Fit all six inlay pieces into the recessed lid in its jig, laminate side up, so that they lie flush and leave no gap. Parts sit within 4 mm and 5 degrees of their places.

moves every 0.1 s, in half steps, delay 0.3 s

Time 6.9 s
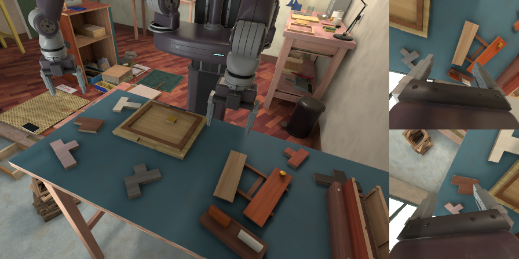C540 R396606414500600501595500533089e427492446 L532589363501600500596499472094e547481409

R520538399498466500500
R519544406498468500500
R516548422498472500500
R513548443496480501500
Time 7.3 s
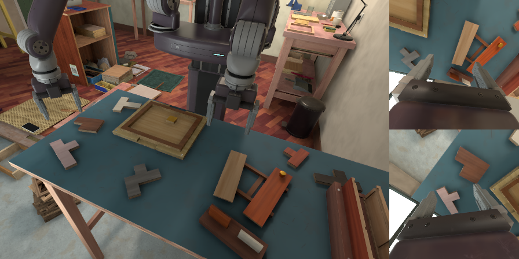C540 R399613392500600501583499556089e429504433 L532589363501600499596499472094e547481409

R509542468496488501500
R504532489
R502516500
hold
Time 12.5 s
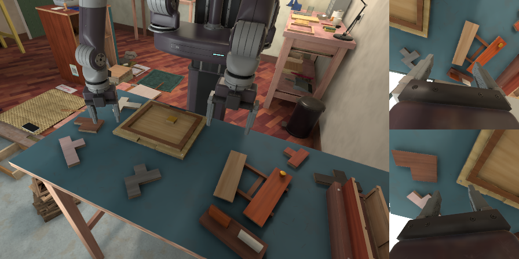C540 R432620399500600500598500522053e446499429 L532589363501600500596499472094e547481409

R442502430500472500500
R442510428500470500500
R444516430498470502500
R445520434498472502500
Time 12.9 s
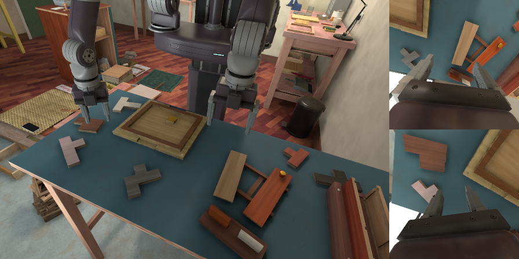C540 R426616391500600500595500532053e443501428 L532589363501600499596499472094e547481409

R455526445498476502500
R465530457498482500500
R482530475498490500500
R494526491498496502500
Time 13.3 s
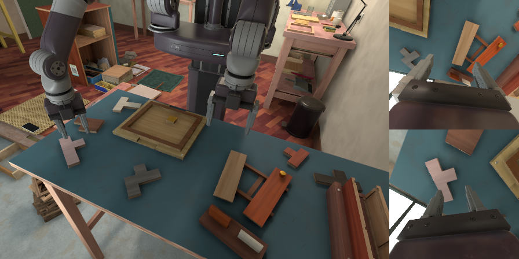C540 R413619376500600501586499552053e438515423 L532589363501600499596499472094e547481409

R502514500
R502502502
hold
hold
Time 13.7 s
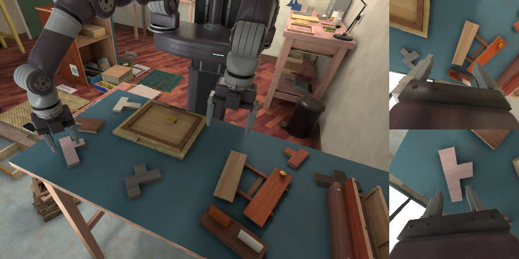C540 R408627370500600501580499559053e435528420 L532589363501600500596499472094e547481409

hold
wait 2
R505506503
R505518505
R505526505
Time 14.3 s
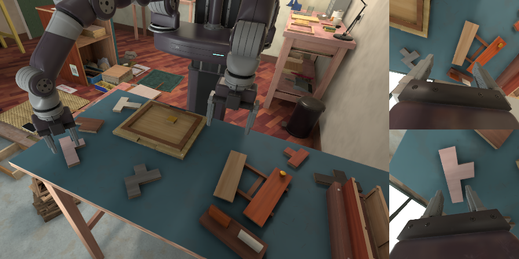C540 R408627370500600500581500559053e435528420 L532589363501600500596499472094e547481409

R503526504
R502522502
R502516502
R503508504
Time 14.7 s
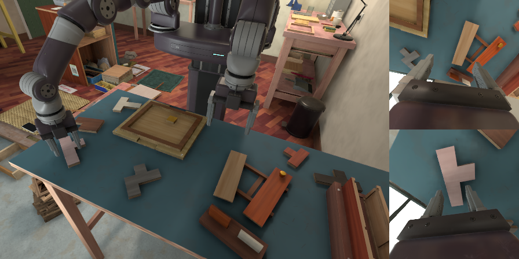C540 R408631370500600500581500559053e435531420 L532589363501600500596499472094e547481409

hold
hold
hold
R505496503500500500476
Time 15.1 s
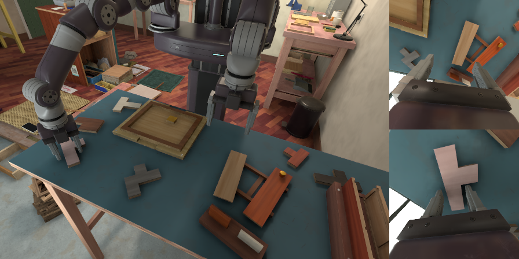C540 R408635370500600500581500559053e435535420 L532589363501600500596499472094e547481409

hold
hold
R502496502
hold
R503496504500500500492
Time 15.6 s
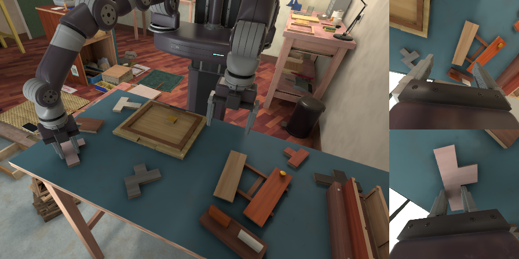C540 R409635370500600500581500559035e435535420 L532589363501600500596499472094e547481409

R503496504
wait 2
R505466503
R512438510498504500500
R541430538500522500500
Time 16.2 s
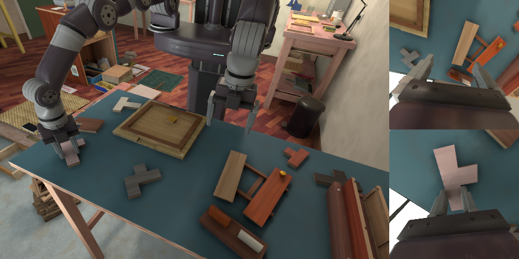C540 R408635370500600500581500559035e435536420 L532589363501600500596499472094e547481409

R574442571502542500500
R594460590502554500500
R599476595502558500500
R601488595502558498500
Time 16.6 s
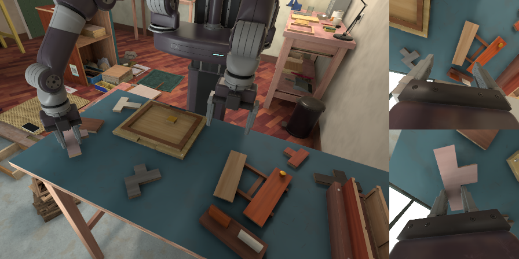C540 R414625375500600499587501550035e437522421 L532589363501600500596499472094e547481409

R601494597502560498500
R599500597502560500500
R596506594502558500500
R586514583502550498500
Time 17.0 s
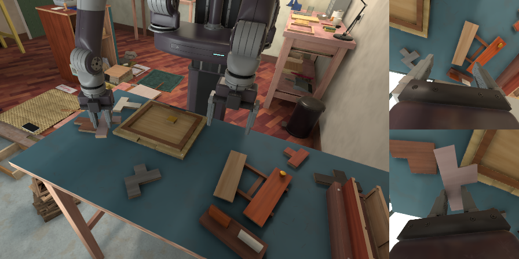C540 R437621397500600499600500505035e449500428 L532589363501600500596499472094e547481409

R572520569502542498500
R546524545500526500500
R524526522500512500500
R509518509e504522499 Le497504494
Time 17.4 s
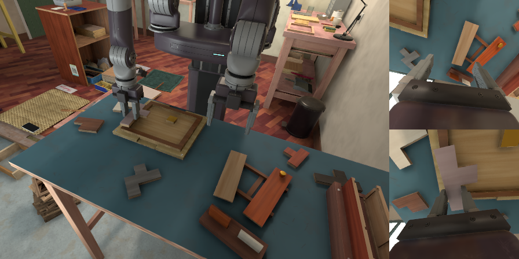C540 R454624414500600500595500468035e458498429 L532589363501600500596499472094e547481409

R505504503500502500500
R502496502
hold
hold
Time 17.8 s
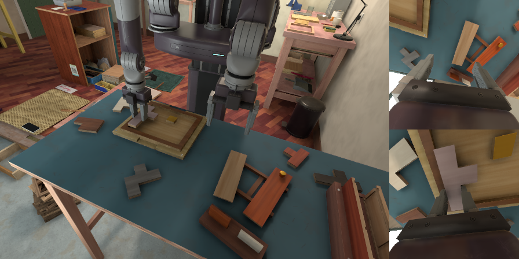C540 R457628417500600500593500463035e460501428 L532589363501600500596499472094e547481409

hold
hold
R502498500
hold
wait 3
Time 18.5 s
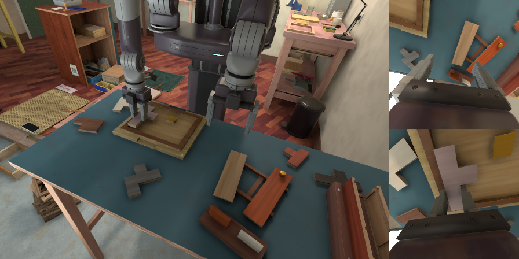C540 R457628417500600500593500463035e460501429 L532589363501600500596499472094e547481409

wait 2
R502500502
R503502504
R503502504498502500500
R502502502
R502502502
R502502502
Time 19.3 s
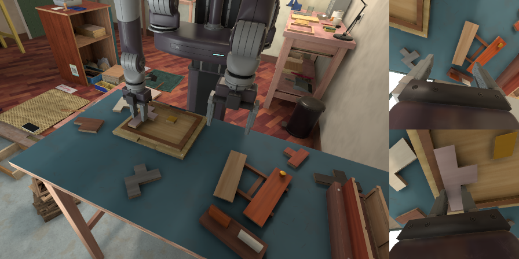C540 R457628417500600499593500462035e460502429 L532589363501600500596499472094e547481409

R500502502
R500504502
R500504500
R500502500
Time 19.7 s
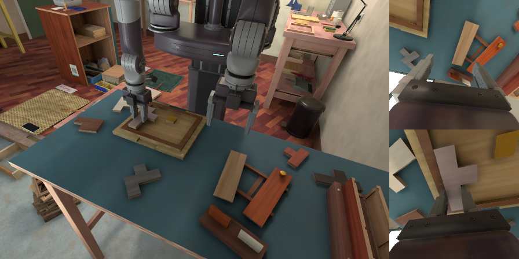C540 R457630417500600499592499462035e460503429 L532589363501600500596499472094e547481409

R500500500
hold
R502498502
R502498502
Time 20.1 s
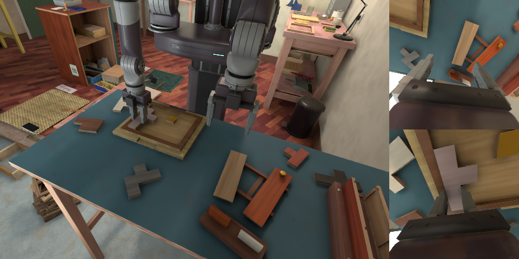C540 R456631417500600499592499462035e459504429 L532589363501600500596499472094e547481409

hold
R502498502500500500511
hold
hold
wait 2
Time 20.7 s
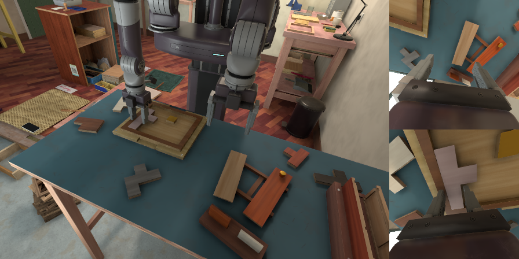C540 R456631417500600499592499462046e459504429 L532589363501600500596499472094e547481409

hold
R504474497500500500540e497480494 Le497506496
R506452487500504500540e500458486 Le497508496
R513454455500516500540
R522468422500528500511
R524478401502534500500
R526484397502536500500
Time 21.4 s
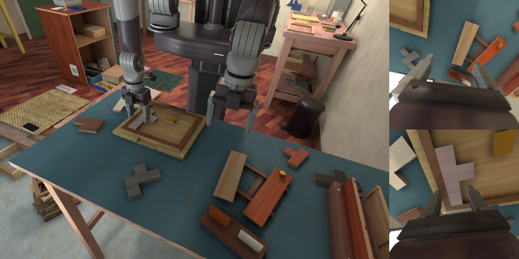C540 R457625415500600499591499459086e460498427 L532589363501600500596499472094e547481409

R528492398500536500500
R528496398498534500500
R528498398498534500500
R526502399500536500500
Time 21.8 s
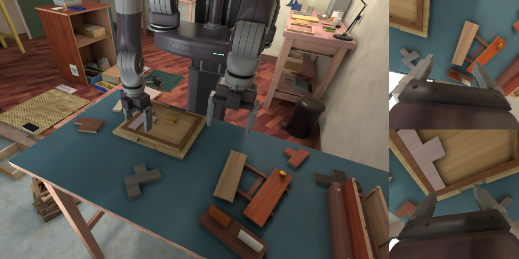C540 R462621394500600500578500438089e466500421 L532589363501600500596499472094e547481409

R526508399500536500500
R526514400498534500500
R525520415498530500500
R518526434498524500500
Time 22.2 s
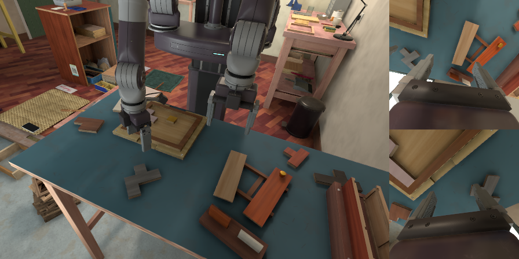C540 R466622374500600501562500422089e469508416 L532589363501600499596499472094e547481410

R512528462
R506528487496504499500
R502516500
R500504502498500500500
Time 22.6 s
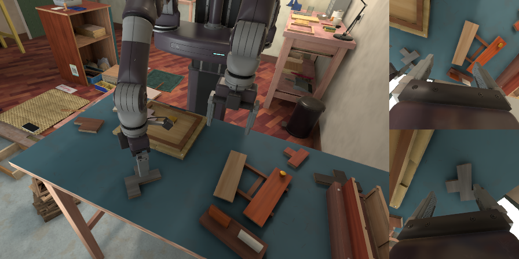C540 R471627355500600501542501409089e472528410 L532589363501600500596499472094e547481410

R502498502
hold
hold
hold
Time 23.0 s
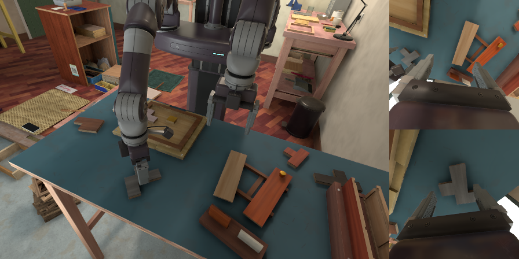C540 R471630354500600500542500409089e472530410 L532589363501600500596499472094e547481410

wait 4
R503496504
hold
hold
hold
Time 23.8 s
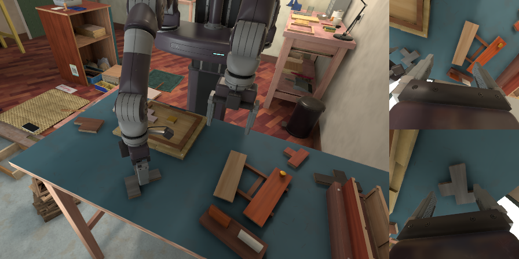C540 R471630354500600500542500409089e472530410 L532589363501600500596499472094e547481410

R503510506
R505522507
R505524507
R503516504
R503506504
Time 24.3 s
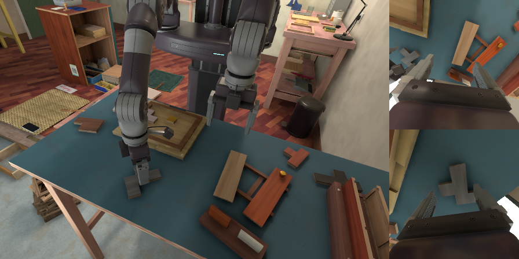C540 R471631354500600500542500409089e472531410 L532589363501600500596499472094e547481410

R503500504
hold
hold
R500496502500500500474
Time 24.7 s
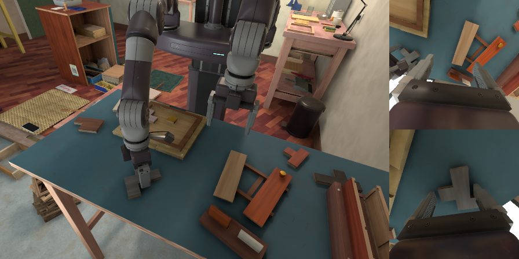C540 R472635355500600500542500409089e472534410 L532589363501600500596499472094e547481410

hold
hold
hold
hold
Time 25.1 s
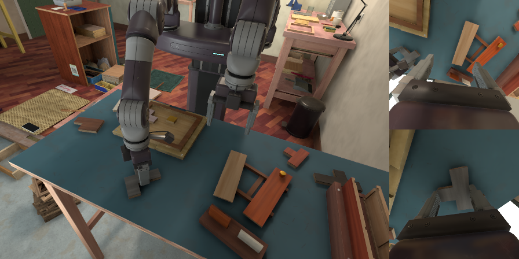C540 R472635355500600500542500409071e472534410 L532589363501600500596499472094e547481410

R503498504500500500490
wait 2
R502472502
R503446508500504500500
R504436538500516500500
R506442574500526500500
R507456594500534502500
R508474602502538502500
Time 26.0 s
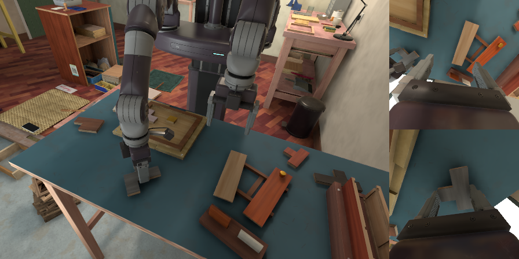C540 R472629356500600500540499408071e472523411 L532589363501600500596499472094e547481410

R508486602502540500500
R506492600502540500500
R506496602502540500500
R506500602502538500500
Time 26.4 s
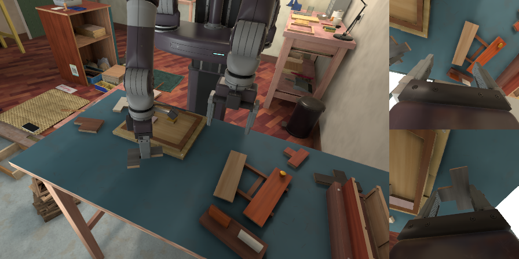C540 R473621372500600499519499402071e473508416 L532589363501600500596499472094e547481410

R508504602502538500500
R508508600502538502500
R506514588502534502500
R505520570500528500500e501508494 Le497506496
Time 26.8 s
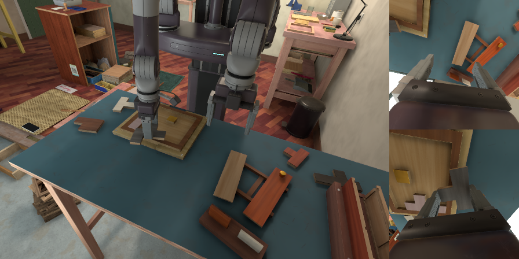C540 R474621396500600499487499401071e474498424 L532589363501600500596499472094e547481409

R505524544500518500500e500518488
R504524522e498524488
R503514508e497518492
Re497508494
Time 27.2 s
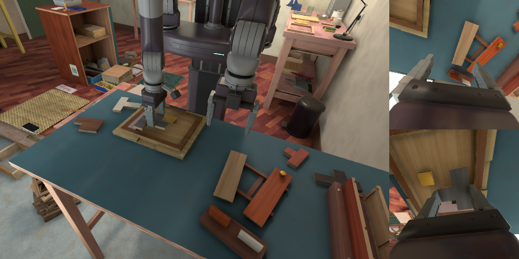C540 R475625413500600500464500407071e475499424 L532589363501600500596499472094e547481410

R502498502
hold
hold
hold
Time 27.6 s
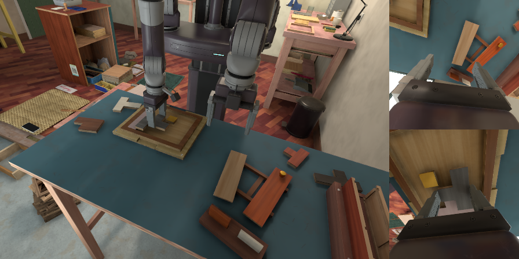C540 R475628415500600500463500407071e475501423 L532589363501600500596499472094e547481410

R502498500
hold
R502498500
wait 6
R502498502
R502502502
R504506501
R504506501
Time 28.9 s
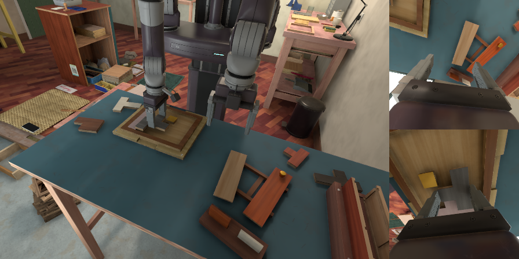C540 R475628414500600500463500407071e475501423 L532589363501600500596499472094e547481410

R502504502
R500504502e496508487 Le497506496
R500504502
R502506502
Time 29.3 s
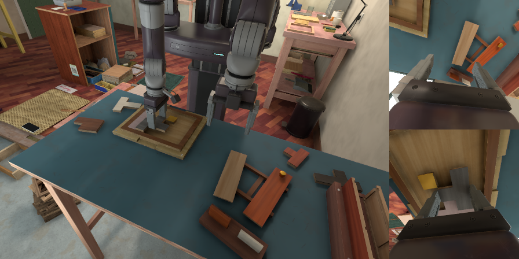C540 R475630414500600500463500407071e475503422 L532589363501600500596499472094e547481410

R502506502
R502506502
hold
hold
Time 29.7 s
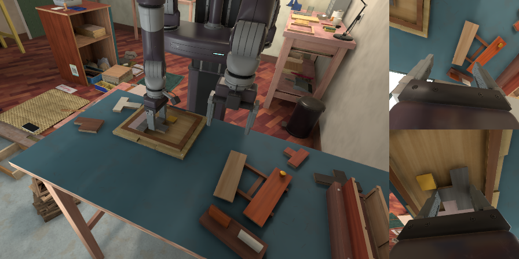C540 R475631414500600500463500407071e475504421 L532589363501600500596499472094e547482410

R502498502
hold
hold
R502498502500500500511
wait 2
